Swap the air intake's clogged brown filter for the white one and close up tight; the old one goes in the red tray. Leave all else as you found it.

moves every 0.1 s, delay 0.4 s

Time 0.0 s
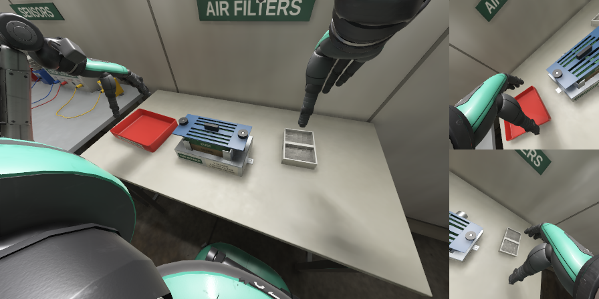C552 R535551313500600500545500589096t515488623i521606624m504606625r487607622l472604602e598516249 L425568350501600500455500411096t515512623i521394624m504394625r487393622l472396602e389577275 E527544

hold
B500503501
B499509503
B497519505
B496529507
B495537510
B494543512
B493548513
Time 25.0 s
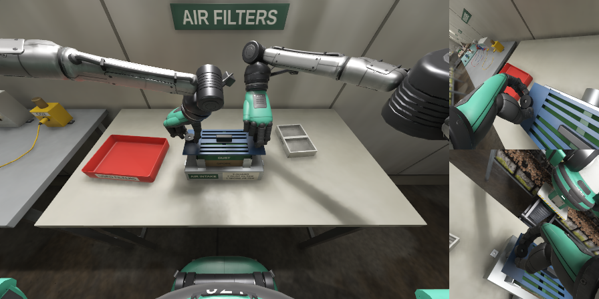C551 R524590333500600500500500400034t515521625i524571626m506571625r490542556l478541551e574534296 L472591334500600500581500441034t516478624i524430625m507427625r490457557l478459552e415519292 E500541

R501499500500556501500r500499503 L500500499500555500500r500500502
R501499500500550501500e535492470 L500499500500550500500r500500502l500500502
R501500500500546501500l500501501 L500500500500546499500r500500502
R500500500500543501500r500501501e515495484 L500499501500543499500e491505491
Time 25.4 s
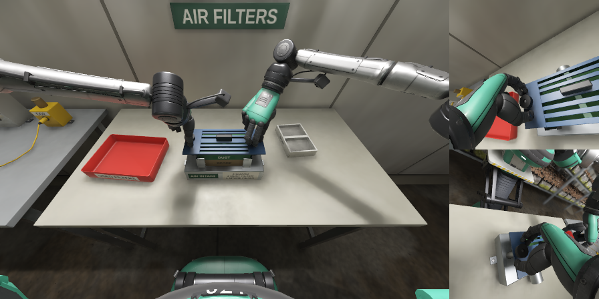C551 R525590333501600500429501430042t515518625i524575626m506575625r490540562l479538556e591534289 L472591334500600499514499401042t515483624i524425625m507425625r490460563l478461556e397518281 E500541

R500499500501540501500e516484479 L500499501500541499500l501500501
R500499499501539501500r500501501l500500501 L500499500500540499500e498519503
R500499499500539501500e506478486 L500499500499539499500e501531509
R500501499499539500500 L499501500499540500500e505534513
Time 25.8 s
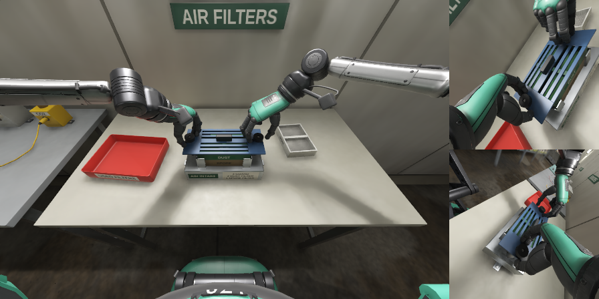C551 R525589333501600500400501496042t515518625i524575626m507575625r490539565l479539559e605531277 L472591334499600500445499417042t515482624i524425625m507425625r490460565l478461559e386523272 E500541

R500498501500540500500e501495497 L499498501500541500500
R500501499500542500500e502515504 L500500499500543500500
R501500500500546500500 L501499500500545500500
R501498502500550500500 L500499501500549500500
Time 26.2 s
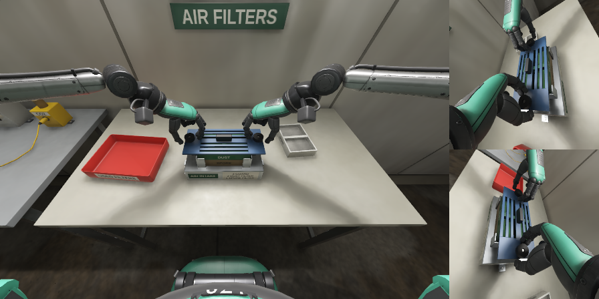C551 R525590333500600500414500551042t515518625i524575626m507575625r490540566l479539560e610524270 L472591334500600500409500460042t515482624i524425625m507425625r490460566l479461559e385529273 E500541

R500499502500555500500 L499499501500554500500e539504531
R499500501500558499500 L499500501500558500500
R500499501500559499500 L500500501500559501500e549494529
R500500500500560499500t500506500i500494500m500495500 L500501501500559501500t500495500i500504500m500505500
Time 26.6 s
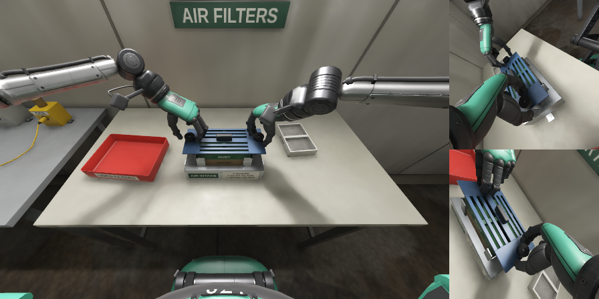C551 R525589332500600499457501590042t515518625i524575626m507575625r490540566l479539560e610525271 L472590334500600500402500519042t515482624i524425625m507425625r490460566l479461560e392536281 E500541

R501500500500560499500t500511500i500489500m500490500e452502530 L500499502500559501500t500489500i500509500m500510500e545489518
R500500499499549499500t500513498i499494499m499495499r500500499l500500499e459498521 L499499501500548502500t500494499i500501500m499502500e535484511
R499499498499526499500t503530490i498486496m499487495r500500497l500500497 L499498500501526502500t502478494i499510498m499509497r500500498l500500498
R500499499499509499500t506545477i497480492m499481491l501500497 Lt505460482i498519494m499518492r500500497
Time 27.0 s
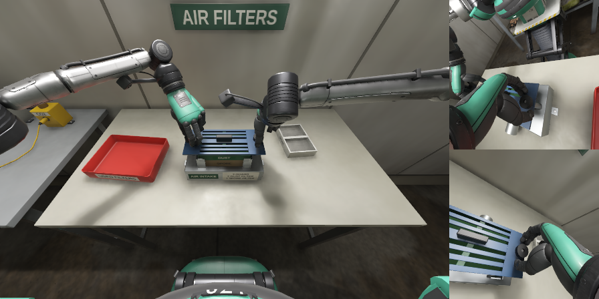C551 R525589333499600500535501594042t515518625i524575626m507575625r490540566l479539560e597522283 L472591334501600500446501584042t515482624i524425625m507425625r490460566l479461560e410538293 E500541

Rt507545476i497478492m499480491r500500497 L500500500500501501500t507449471i497527490m499525488r500500497l501500497
R502499501499490500500t507545475i497476490m499479490r500500497l501501497e505493496 L500500499500489501500i497523491r500500497
R502499501500467500500t507543478i497477491m500480491 L500500498501467501500i497523491m499525488r500500497l501499497e479502494
R502499500500449500500t506539482i498479493m501483493r500500497l500500498 L501500498501449500500t504456476i497520493m500523490r500500497
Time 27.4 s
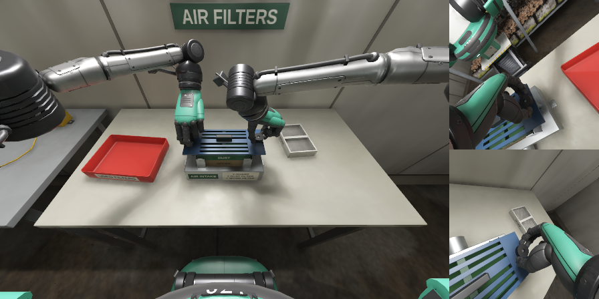C551 R525590333499600501585500553025t514527624i523567625m506567624r490540565l479539559e582522292 L472591334501600500507500600027t515474624i523431625m506432624r490460566l479461559e423534298 E500541

R502499500500442500500t505534485i499484495m501486495r500500497l500500498 L501500498501442500500t503461480i497516494m498519492r500500497l500500498
R501499501500441499500t503528489i499487496m499489496l500500498 L502501499500440500500t504467486i497511497m496516494r500500497l500500498
R501499501500440499500t502521493i499490497m500492497r500501498l500501498 L503501499500440500500t502475491i498508498m500512496l500500498e453499471
R501499501500442500500t502516495i499493498m500494498r499501498l500501498 L502501500501443499500t501483495i499504499m500508498r500499497l500499498
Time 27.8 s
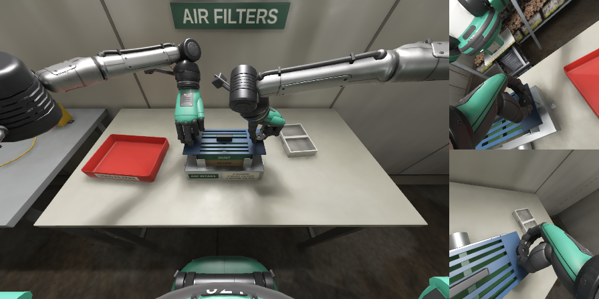C551 R525590333499600500574500568022t514528624i523566624m505565623r490540561l479540555e585520290 L472590334500600500489500599021t517471624i524436624m507433624r490460562l479461556e420534297 E500541

R501499501500448501500t502514496 L502502500501448499500t499487496i499502499m500506498e463492469
R500500501500453501500t502516496i498492498r499501499l500501499 L502502500501452499500t499489497i499501500m500505499l500499499
R500500501500455501500t501518495i498490498m500492498r500502499 L501502501500454500500t500485496i499503499m500507498r499499499l500499499
R500499500500457501500t502525491i498487496m500489496 L501502501500456500500t501478493i499506498m500509497r499498500
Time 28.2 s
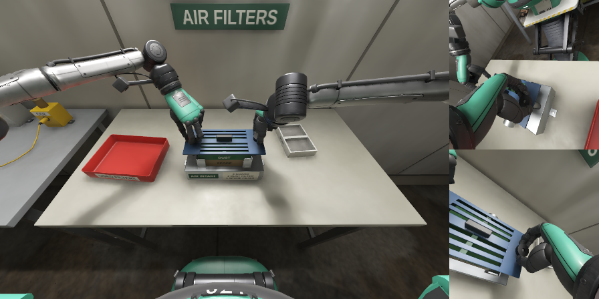C551 R525590333501600500499500600023t514528624i524566625m506566624r491540558l479540553e604523278 L472590334499600500419500558022t516471624i524435625m506433624r490460559l479460553e402535288 E500541

R500499500500458501500t502527490i498486496 L501502501501457500500t502468487i498512496m499515494e487485482
R500500500500458500500t502525491i498487496e496521509 L500502501501458500500t503465485i498513496m499516494r500499500
R500500500500458500500i498488496e492528514 L500502502501458500500t503464484i498513496m499517493r500499499
R500500500500458500500t503523492m499490496 L499502502501458500500t503464484i498514496m500518493
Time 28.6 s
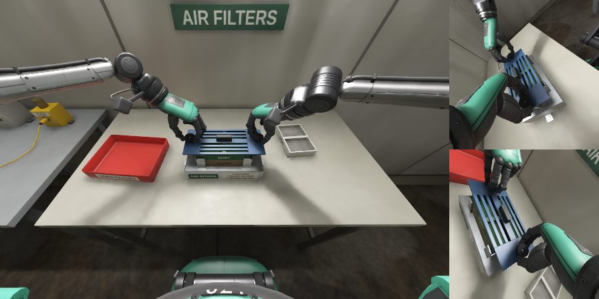C551 R525590333500600500435501576024t515527624i524567625m506566624r490542556l478541551e611527270 L472590334500600500400500491024t516473624i524435625m506433625r490459556l478459551e388532277 E500541

R499500500500458500500t503522493 L499502502501457500500t502465485m500517493e506488504
R499500500500457500500t502521493i498489497m500491497 L499502502501456500500t502469487i498512496m500516494
R499500500500453500500 L498502502501453501500t501475491i498509497m500512496
R499500499500447500500e462502530 L498501502501447501500t500478493i498507498m500511497e529490527
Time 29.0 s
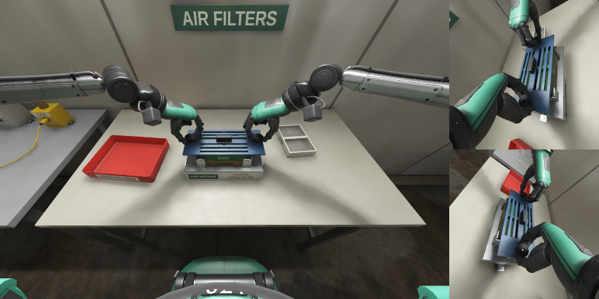C550 R525590334500600500403500526023t514528624i524566625m506566624r490543556l478542551e610535273 L472591334500600499422500437022t516471624i524436624m506433624r490457556l478459551e385526271 E500541

R499500499500443499500 L497501502501442501500t500480494i498506498m500510497
R499499499500441499500e453493527 L497501502501440501500t500482495i498505499e546490535
R499499499500441499500 L497501501501440501500t500482495m499509497
R499499499501441499500e456487518 L497501500501441501500t500481494e547500528
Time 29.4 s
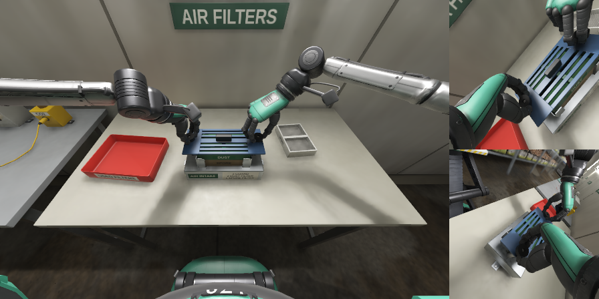C551 R525589333500600500407500464023t514528624i523566625m506566624r490543556l478542551e600539283 L472590334501600499474499404022t516471624i524436624m506433625r490457556l478459551e389521275 E500541

R499499499501451499500e466480511 L497500499500451501500t500478493i499506498m500510497
R499499499501473498500t502521493i499491497m500493497 L497500498500473501500t501476492i499508498m500511496
Lt501474491i499509497m500513495
Rt500521493
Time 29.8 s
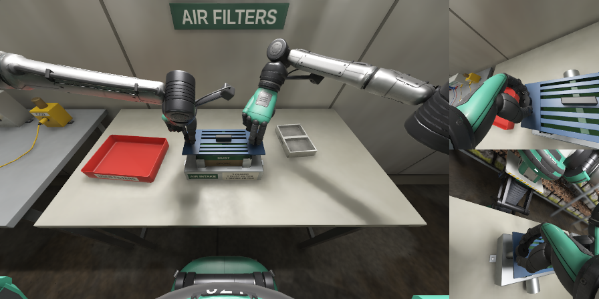C551 R525589333499600500463499407023t514527624i523566625m506566624r490543556l478542551e582538294 L472590334501600500553499415023t516473624i523435625m506433625r490457556l478459551e406518288 E500541

Rt500524492i499489497m500492497
Rt500514496i499494498m500495498 Lt500485496i499505499m500507498
Rt500501500i500499500m500499500 L498501498500499501500t500499500i500501500m500501500
Rt500499500i500501500m500501500 Lt500501500i500499500m500499500
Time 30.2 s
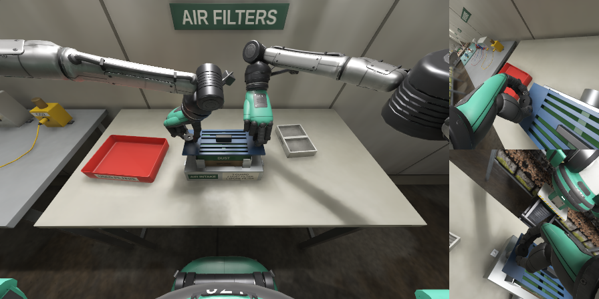C551 R524590333499600499507499400024t515527624i523566625m506565624r490543556l478542551e573534297 L473590334501600500585499447023t516472624i524435625m506433625r490457556l478459551e416519293 E500541

R500499499t500499500i500502500m500502500 L498501499t500501500i500498500m500499500
Rt500499500i499503500m500503500 Lt499502500i499498500m500498500
R500500500500500500500t500498500i499503500m500503500 Lt499502500i499498500m500497500
R500500500500510500500t500494499i500507500m500507500r500498502l500499501 L499499500500511500500t499507500i500493500m500493500r500501502l500502502
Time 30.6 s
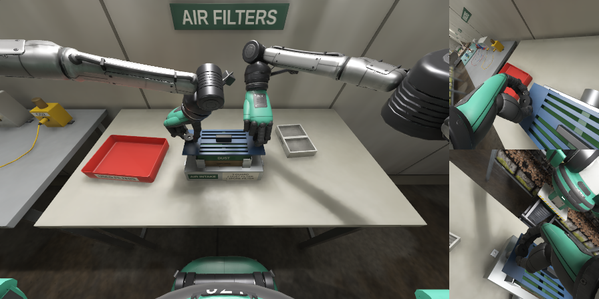C551 R524590333499600499507499400025t515526624i524566625m506565624r490543556l478542551e573534297 L472590334501600500585499447024t517473624i524435625m507432625r490457556l478459551e416519293 E500541

R500500500500532500500t500494500m500506501r500498506l501498505e520501494 L499500500500533500500t498507500m500495500r500502506l500502505
R501500500500551500500t500496500m500505501r500500505l500499504 L500500500500551500500t499505500i500495500r500501504l500501504e462495478
R501499500500558500500t500499500r500500503l500499503 L500500499500558500500t499501500r500503504
R501498500500560500500r500500502l500500502e548498475 L501498499500559500500r500502504l501500504
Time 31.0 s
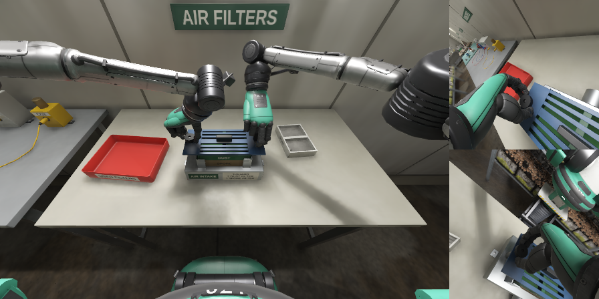C551 R525589333500600500507500400031t515523624i523569625m506568624r490543556l478542551e573533297 L472591334500600500585500447030t517476624i524432625m507430625r490457556l478459551e416519293 E500541

R501500499500560500500r500500502 L500500499500559500500
R501500500500557501500r500500502l500500502 L500500500500557500500l501501504
R501500500500551501500r500500502e537494470 L499501499500551500500r500499501l500500502e474504474
R501499500501546501500r500500502l500500502 L500500500500546500500r500499501l500500501
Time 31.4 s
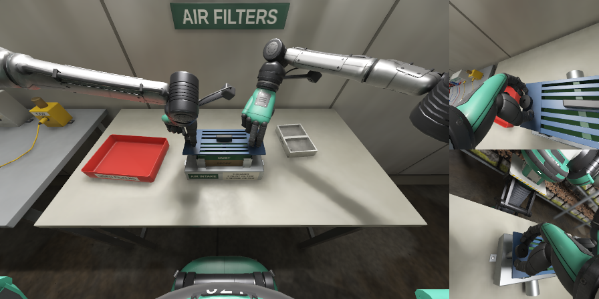C551 R525589333500600500449500414042t515518624i524575625m506575625r490541561l478540555e585534292 L472591334501600500539499408042t515482624i524425625m507425625r490459561l478460555e403518285 E500541

R500499500501543501500 L500499500500543499500r500499501
R500499500500541501500r500499501l501500501e517487479 L500499500499541499500
R500500500500540501500r500499501e511479483 L500499501499540499500
R500499500500539500500 L500499501500540499500e502520508
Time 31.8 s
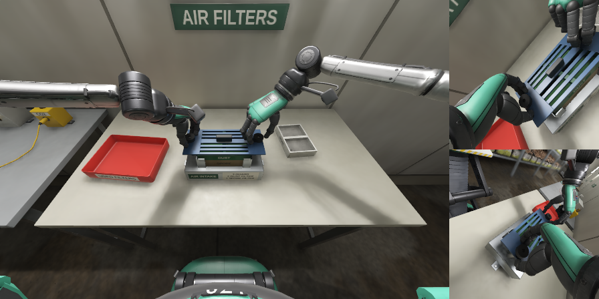C551 R525590333501600499403501477042t515518624i524575625m506575625r490541564l478540558e602532281 L472591334499600499461499408041t515482624i524425625m507425625r490461565l479461559e388522273 E500541

R500499500500539500500l500499501 L500499500500540499500
R500500499500539500500e502496496 L499500499500540500500
R499500499500541500500e502511502 L500499500500542500500
R501500501500545500500e496513509 L500500500500545500500e523509525
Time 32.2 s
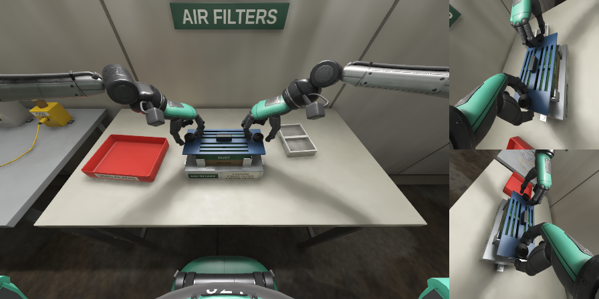C551 R525589333500600500407500536042t515518624i524575625m506575625r490540565l479540559e610526271 L472590334500600500417499445041t515482624i524425625m507425625r490460566l479461560e386525272 E500541

R501500502500549500500 L500500501500549500500
R500498502501554500500 L500497501500553500500
R499501500500558500500e464491533 L499501500499557500500e544504532
R499499501500559499500 L499500501500559500500
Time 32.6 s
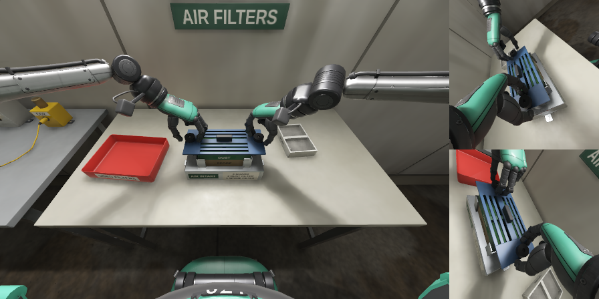C551 R525589333500600499440501580042t515518624i524575625m506575625r490540566l478539560e611523269 L472590334500600500400500499041t515482624i524425625m507425625r490460566l479461560e390532278 E500541

R500499501500559499500t500503500i500497500m500496500e452494534 L499500502500559501500t500496500i500503500m500504500e548497524
R500499500500560499500t500509500i500492500m500491500 L500499501500559501500t500490500i500509500m500509500
R500499499499553499500t500502500i500500501m500499499e457497523 L500498501500552502500t500492499i499503500m500504499e539491513
R500500498499531499500t501518496i499493499m500492497r500500499l501501498 L500500500500531502500t500499500i499500500m500501500
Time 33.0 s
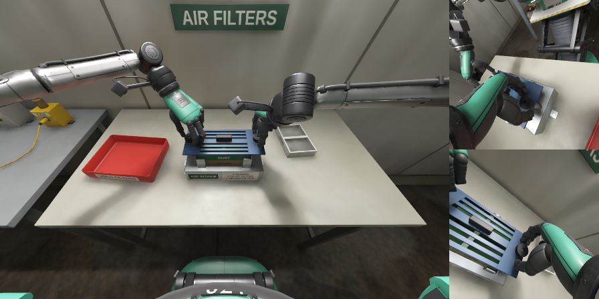C551 R525590333499600500511501599042t515518624i524575625m506575625r490540566l478539560e602523279 L472591334501600500426501567041t515482624i524425625m507425625r490460566l479461560e404535290 E500541

R500499499499511499500t504536486i498483495m499483493r500500497l501500497 Lt500501500i500503500m500504500
Rt507550473i497473490m499475489l501500497 Lt501485496i500508498m499507498l500500499
R501499501500494500500t507548472r500500497l501500497e503493497 L500500500501493501500t503464486i498518495m499516493r500500497l500500497e496496498
R502500501500472500500t507548472i497475490m500476489r500500497e519489489 L500500500501472500500t505455478i497521493m499521490l501500497
